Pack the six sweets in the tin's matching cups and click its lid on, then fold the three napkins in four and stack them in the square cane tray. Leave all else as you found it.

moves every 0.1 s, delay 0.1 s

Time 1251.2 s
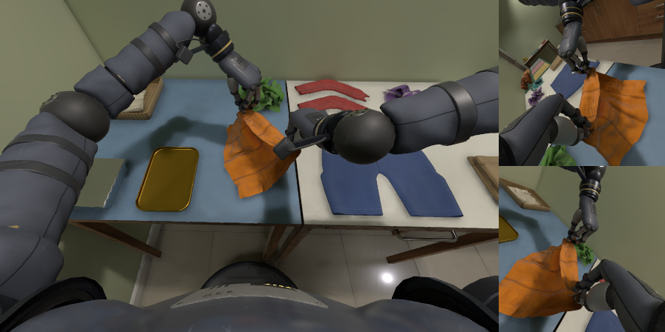C557 R526595328496599517477483596000t515539625i525549625m507551626r490543556l478542551e609521295 L496595361500600500407500538000t514462626i524450625m506449626r490457556l478458551e423563317 E500557

R500496501500498500500 L498496499500497499500
R500493503501497501500 L495493498500493498500
R500490505501496501500 L492490497500490498500
R500488506501495500500 L491486496500488498500
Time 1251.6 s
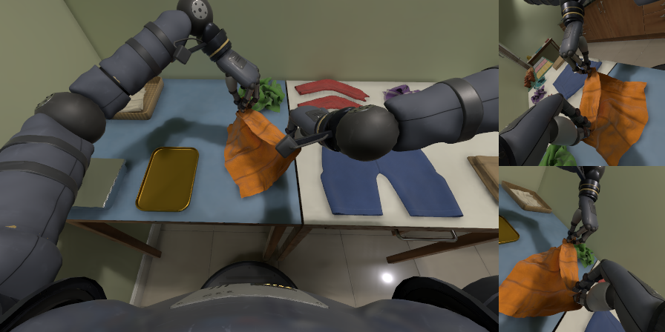C557 R526592329495598517473482595000t515539625i525549625m507551626r490543556l478542551e611520292 L494592360502600500405502531000t514462626i524450625m506449626r490457556l478458551e418564316 E500557

R500486506501494500500 L490485495500487498500
R500486507501493500500 L490485495499486497500
R500486507501493500500e507493488 L490484496499486497500
R500486507500494501500e506493488 L489485496500486497500
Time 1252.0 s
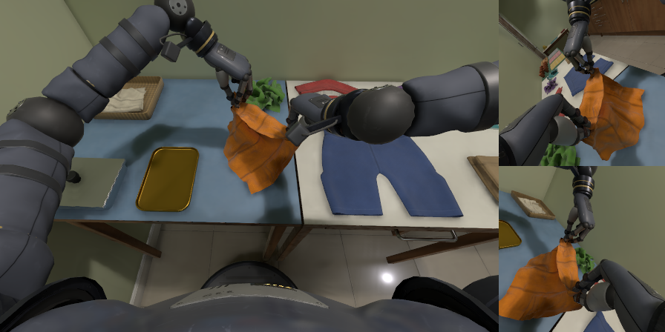C557 R525586332493598518464481591000t515539625i525549625m507551626r490543556l478542551e614518287 L490586358506600500401506510000t514462626i524450625m506449626r490457556l478458551e409563312 E500557

R500485507500494501500e506494489 L489485495500486497500
R500485507501493500500 L490484494499486497500
R501486507501493500500 L491484494499486497500
R501486507501494501500 L491486494500487497500e482493490
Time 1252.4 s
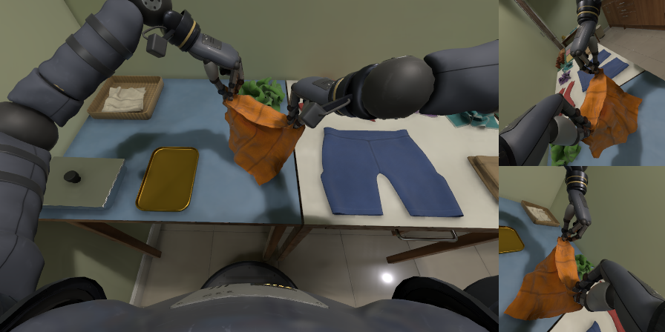C557 R525580335491598518455480587000t515539625i525549625m507551626r490543556l478542551e616515283 L486579356510600501401510489000t514462626i524450625m506449626r490457556l478458551e400562308 E500557

R500486507501494501500 L491486493501487497500
R500486507501494501500 L490486493502486497500
R500485507501494501500 L491487492502486497500
R499485507501493501500 L491487492501486497500
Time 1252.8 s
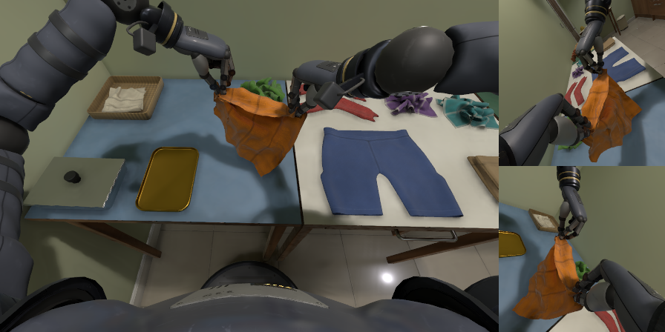C557 R525574339488598518448478582000t515539625i525549625m507551626r490543556l478542551e618514280 L481572353514599506406515468000t514462626i524450625m506449626r490457556l478458551e392559302 E500557

R499485507501493500500 L491486492501486497500
R499485508501494500500 L492486492502487497500
R499485507501494501500e499495496 L492487491502487497500
R499485507501494501500e501496496 L491486491501486497500
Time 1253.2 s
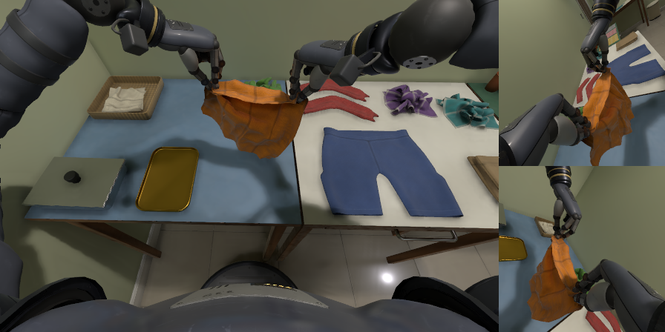C557 R525567342485597518440477576000t515539625i525549625m507551626r490543556l478542551e618512278 L478566350517598511416520450000t514462626i524450625m506449626r490457556l478458551e385557297 E500557

R500485507501494501500e501499498 L491486492501486497500
R500488506501494501500e501500499 L493489493502489498500
R500491505501495501500 L495492495501491498500
R500494503 L496494497500494499500
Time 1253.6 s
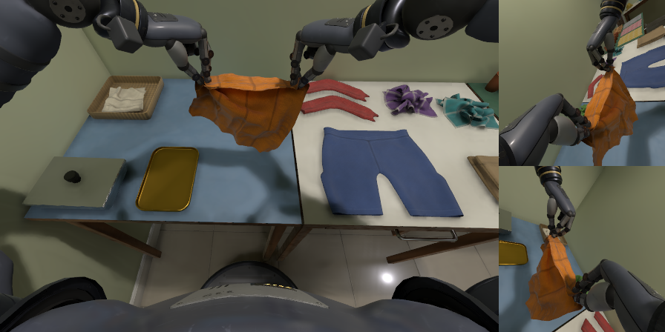C557 R524561345482597518433474570000t515539625i525549625m507551627r490543556l478542551e618512278 L475561346518597517428525436000t514462626i524450626m506449626r490457556l478458551e381554294 E500557

R500497502500499500500 L497496498500497500500
R501499501
R501500500
L499500500500500500500
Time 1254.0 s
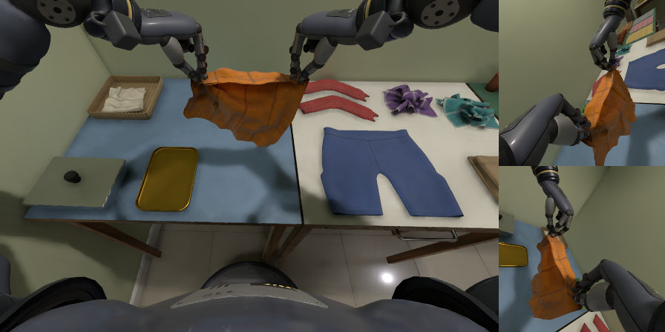C557 R524559346481597518432474569000t515539625i525549625m507551627r490543556l478542551e618512278 L474559346518597518431526432000t514461626i524450626m506449626r490457556l478458551e381554293 E500557

hold
hold
L500501500
hold
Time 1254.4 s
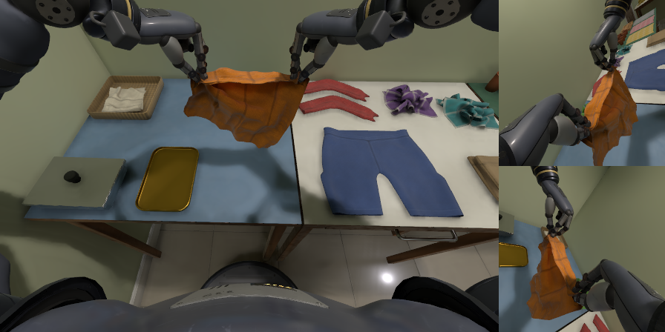C557 R524559345481597518432474569000t515539625i525549625m507551627r490543556l478542551e618512278 L474559346519597518431526432000t514461626i524450626m506449626r490457556l478458551e381554293 E500557

hold
hold
hold
hold
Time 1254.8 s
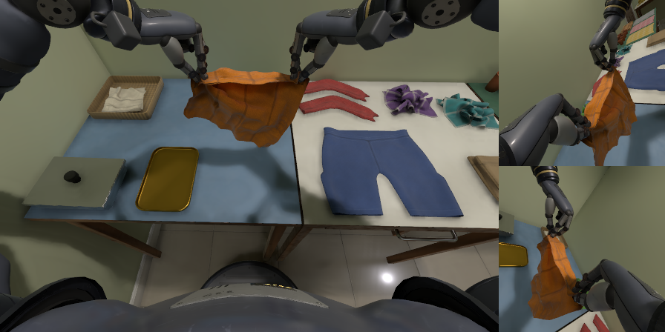C557 R524559345481597518432474569000t515539625i525549625m507551627r490543556l478542551e618512278 L474559346519597518431526432000t514461626i524450626m506449626r490457556l478458551e381554293 E500557

hold
hold
hold
hold
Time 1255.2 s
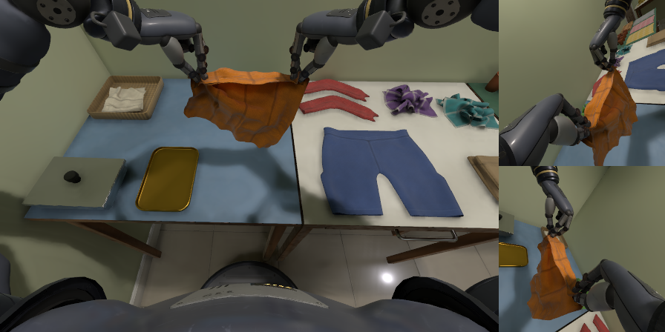C557 R524559345481597518432474569000t515539625i525549625m507551627r490543556l478542551e618512278 L474559346519597518431526432000t514461626i524450626m506449626r490457556l478458551e381554293 E500557

hold
R502501503 L500501504
R503501508 L502501508
R506502516 L505502516
R508503524 L507503523
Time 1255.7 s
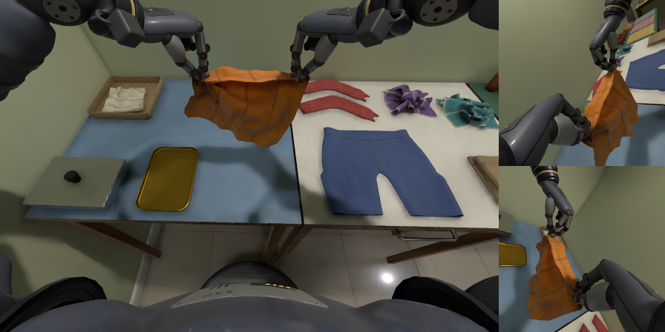C557 R525560349481597518432474569000t515539625i525549625m507551627r490543556l478542551e618513280 L475560349519597518431526432000t514461626i524450626m506449626r490457556l478458551e383554296 E500557

R510504530 L509504529
R511505533e494506513 L510504533e517499516
R511505534 L511505534
R511506533 L510506533
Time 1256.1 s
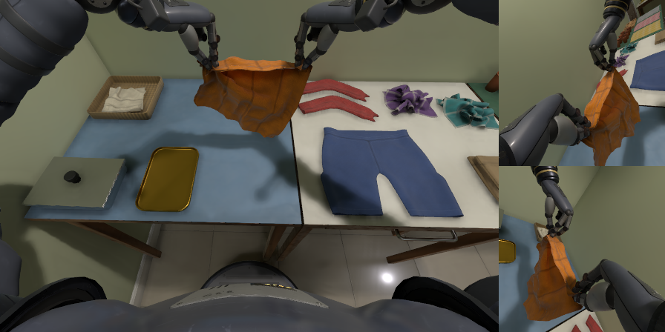C557 R529561363481597518432474569000t515539625i525549625m507551627r490543556l478542551e615516285 L479561363519597517431526432000t514461626i524450626m506449626r490457556l478458551e390554302 E500557

R510512532 L509511532
R509518529 L509517530
R508524524 L507523526
R506528517e496512510 L506528519
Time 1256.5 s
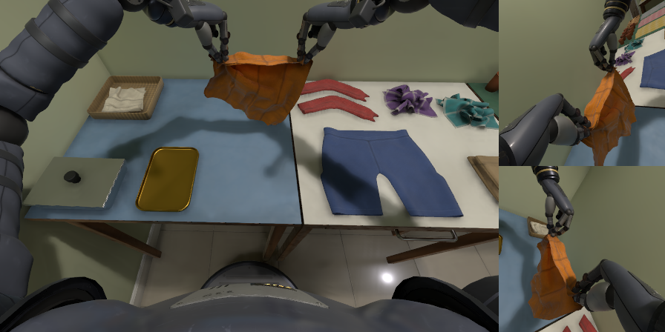C557 R533569376482597518432474569000t515539625i525549625m507551627r490543556l478542551e612523292 L483568375519597517431525432000t514461626i524450626m506449626r490457556l478458551e398558307 E500557

R504529503e500507503 L504531506
R502529489 L502532494
R501529480 L500530485
R501527477 L500529480
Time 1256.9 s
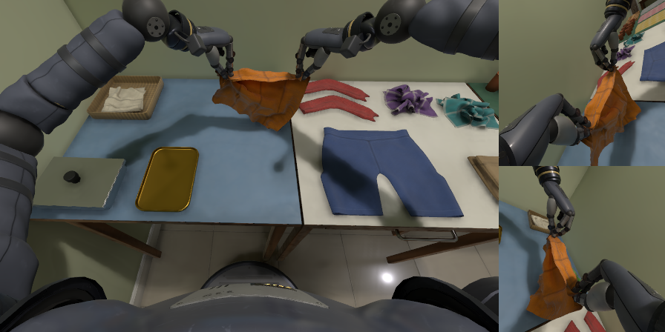C557 R534582373482597518432474569000t515539625i525549625m507551627r490543556l478542551e614526292 L484582374518597518431526432000t514461626i524450626m506449626r490457556l478458551e397564305 E500557

R500526476e510508492 L499529479e487512487
R500526475e510510492 L499529480
R500525474e510512492 L499527478
R499523473e512519491 L499526476
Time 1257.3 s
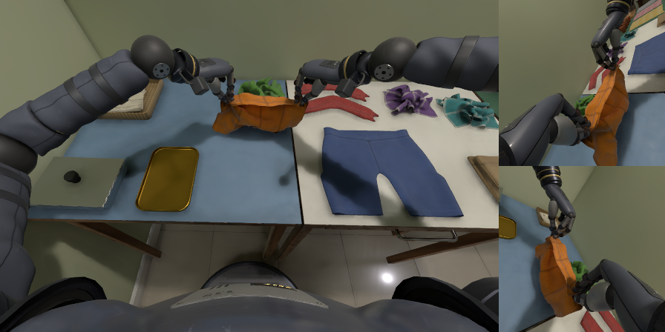C557 R534593362482597518432474569000t515539625i525549625m507551627r490543556l478542551e619530288 L484594365518597518431526432000t514461626i524450626m506449626r490457556l478458551e391570299 E500557

R498521472e513521490 L498524475
R498521472 L497523474
R498521472 L497522473
R498521471 L497522473
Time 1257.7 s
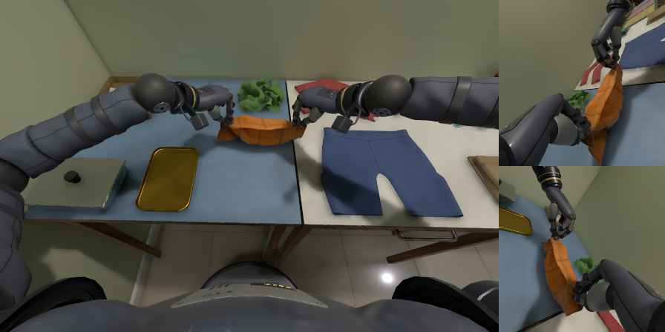C557 R533603350481597518432474569000t515539625i525549625m507551627r490543556l478542551e624539283 L483605353518597518431526432000t514461626i524450626m506449626r490457556l478458551e387576292 E500557

R498520471 L497521472
R497520473 L497519472
R497518477 L496515476
R497514482 L496510481
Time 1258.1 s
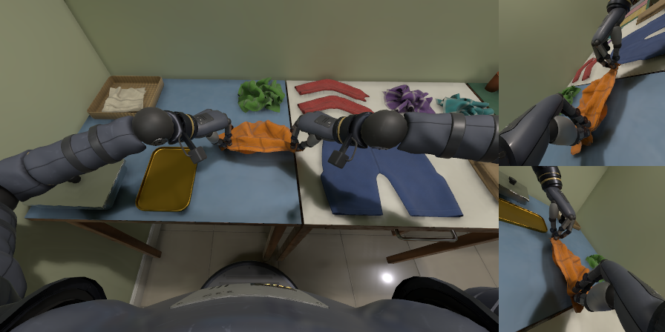C557 R532612338481597518432474569000t515539625i525549625m507551627r490543556l478542551e627548279 L482613342519597518431526432000t514461626i524450626m506449626r490457556l478458551e382580285 E500557

R498509488 L497506487
R500505493 L499504492
R500503497
hold
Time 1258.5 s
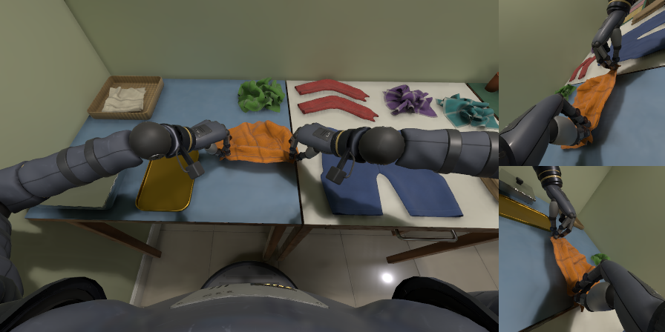C557 R531614334481597518432474569000t515539625i525549625m507551627r490543556l478542551e628551278 L481615338518597518431526432000t514461626i524450626m506449626r490457556l478458551e381581283 E500557

L499500500
L499500500
hold
L500501501
L501503501
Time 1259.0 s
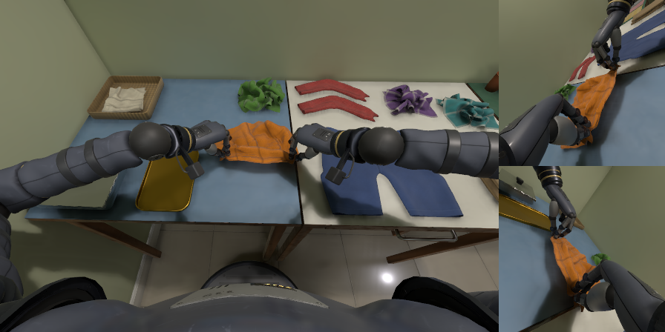C557 R531614334482597518432474569000t515539625i525549625m507551627r490543556l478542551e627551278 L481615338518597518431526432000t514461626i524450626m506449626r490457556l478458551e381581283 E500557

L502507502
L503509503
L504510504
L506510506
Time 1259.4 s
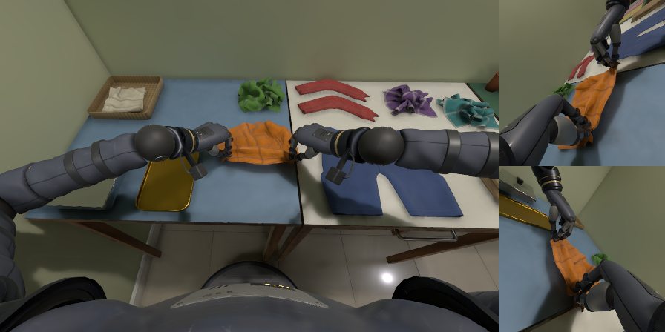C557 R531614334482597518432474569000t515539625i525549625m507551627r490543556l478542551e627550278 L483619339518597518431525432000t514461626i524450625m506449626r490457556l478458551e383583283 E500557

L506509506
L505507505
L503504503
L501502502
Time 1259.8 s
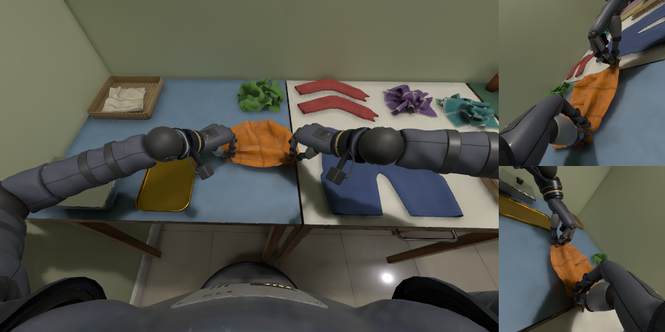C557 R531614334482597518432474569000t515539625i525549625m507551627r490543556l478542551e627550278 L485622341518597518431525432000t514461626i524450625m506449626r490457556l478458551e385585285 E500557

L501501501
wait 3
Lt502484494i498505498m500505497r500500501
Lt501498498i500493501m501494499r500501504l500500502
Lt501514499i501481501m500481500r500502509l501503505
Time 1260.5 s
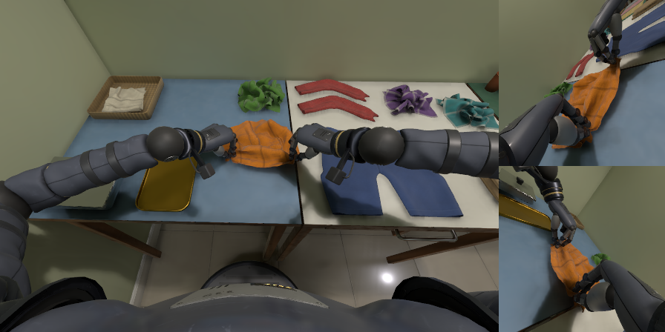C557 R531614334482597518432474569000t515539625i525549625m507551627r490543556l478542551e627550278 L485622342518597518431526432000t514462625i524450625m506449626r490457556l478458551e385585285 E500557

Lt501519499i501478501m500482500r500501506l501504506
Lt501521499i500480498m500482500l501502506
Lt500511500m500491500r500500502
Lt500503500
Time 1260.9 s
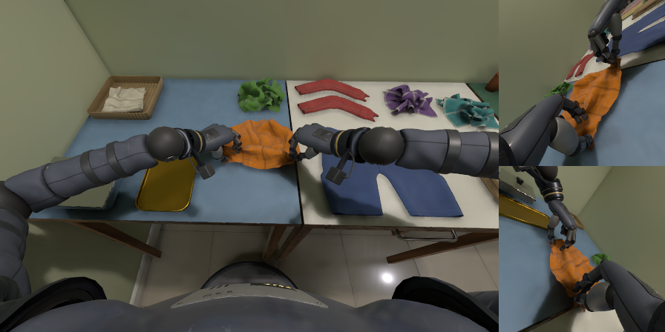C557 R531614334482597518432474569000t515539625i525549625m507551627r490543556l478542551e627550278 L485622342518597518431526432036t515480624i524429626m506428625r490459563l479461558e385585285 E500557

Lm500499500l500500501
Lr500501501
Lr500501501
hold
Lr500500501
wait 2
L499501499
L498502498t500501500
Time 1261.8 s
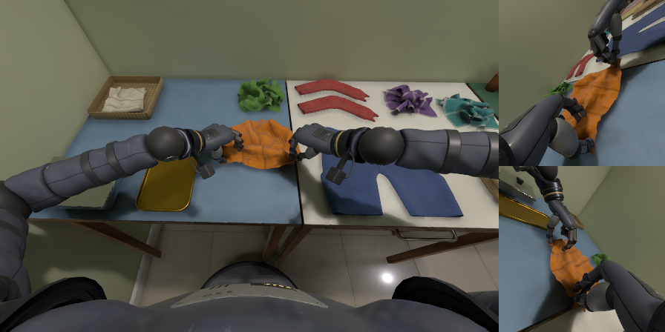C557 R531614334482597518432474569000t515539625i525549625m507551627r490543556l478542551e627550278 L485622341518597518431526432040t515480624i524426625m506426625r490460566l479461559e385585285 E500557

L498502495
L498502492
L499501489
L500501487t500504501
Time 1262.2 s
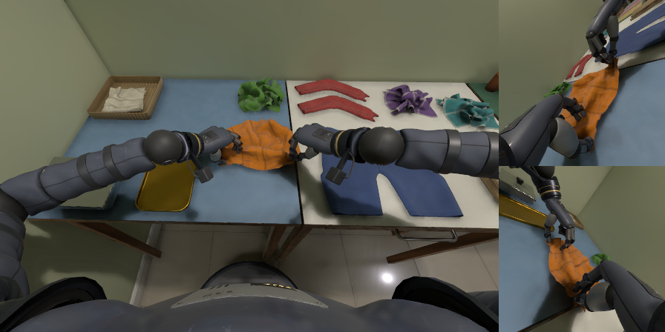C557 R531614334482597518432474569000t515539625i525549625m507551627r490543556l478542551e627550278 L484622338518597518431526432038t515479624i524426625m506426625r490460566l479461559e384586283 E500557

L500501486e496500495
L499501486e495499494
L499502486e496501493
L499502486t501504500e497502493
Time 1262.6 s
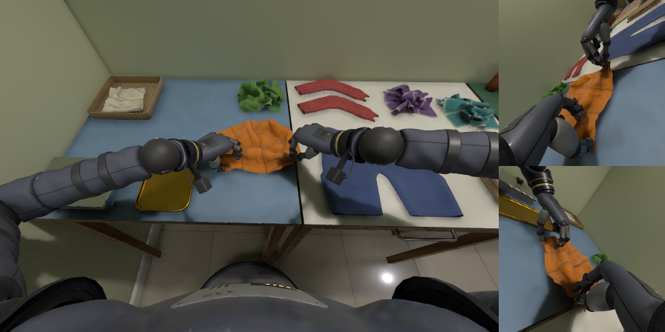C557 R531615334482597518432474569000t515539625i525549625m507551627r490543556l478542551e627551278 L484622332518597518431526432039t514479624i524426625m506426625r490460566l479461559e382586280 E500557

L500502486e497502494
L500502487
L500502489t502505501
L499502491
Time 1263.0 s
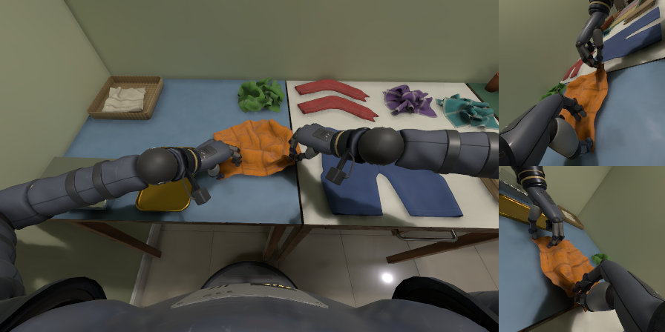C557 R531615334482597518432474569000t515539625i525549625m507551627r490543556l478542551e627551278 L484622327518597518431526432039t514480624i524426625m506426625r490460566l479461559e381586278 E500557

L499502493
L500502496t502505501
L500502498
hold
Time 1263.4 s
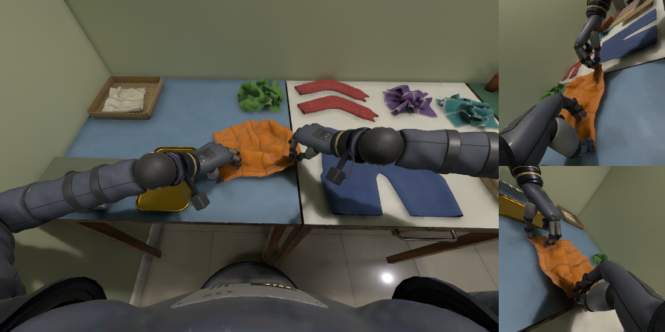C557 R531615334482597518432474569000t515539625i525549625m507551627r490543556l478542551e627551278 L484622325518597518431526432040t515480625i524426625m506426625r490460566l479461559e381587277 E500557

hold
Lt502505500
L500503498498499501500
L499503496497499503500
L500503495496500504500
L500504496494500505500
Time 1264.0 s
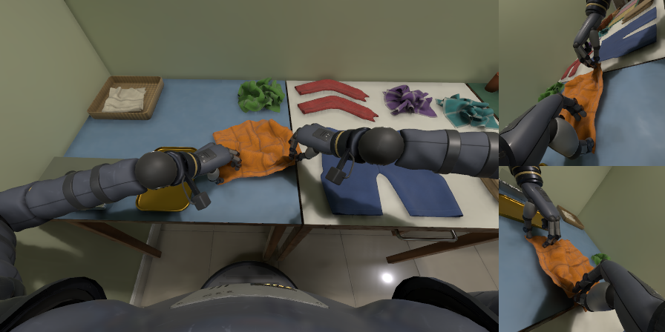C557 R531615334482597518432474569000t515539625i525549625m507551627r490543556l478542551e627551278 L484623324515598515431521431040t516481624i524426625m506426625r490460566l479461559e382586279 E500557

L499504497494500506500
L500504497494500507500
L500504498493500507500
L500504499494500505500
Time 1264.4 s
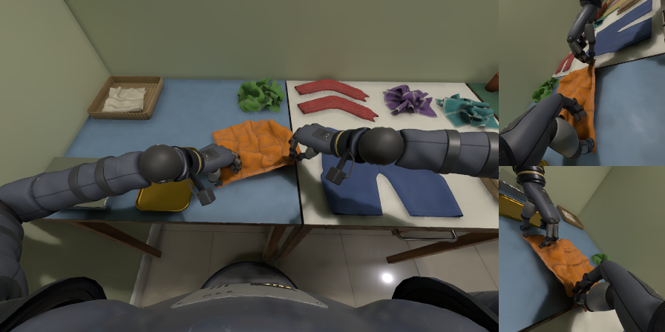C557 R531615334482597518432474569000t515539625i525549625m507551627r490543556l478542551e627551278 L483624322506600506429509430041t516481624i524426625m506426625r490460566l479461559e385586285 E500557

L499503499496500504500t500502500
L499503499497500503500t499495499i500502500m500503499r500500499l500500499
Lt499492499i500503500m500504499r500500497l501500497
L500502500
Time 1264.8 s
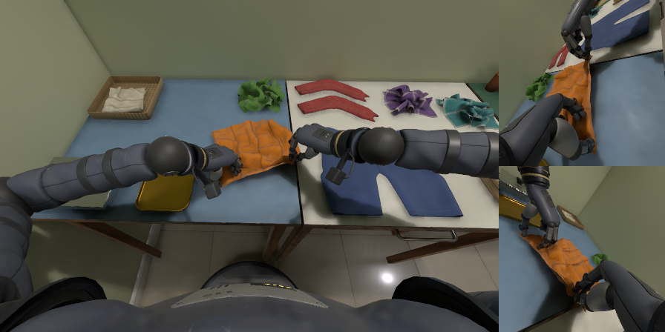C557 R531615334482597518432474569000t515539625i525549625m507551627r490543556l478542551e627551278 L483624322501600500429501429038t516480624i524426625m506427625r490460566l479461559e387585287 E500557

Li500502500m500502500r500500497
Lr500500497l500500498
Lt500500501
Li500502500m500501500r500499498l500499499
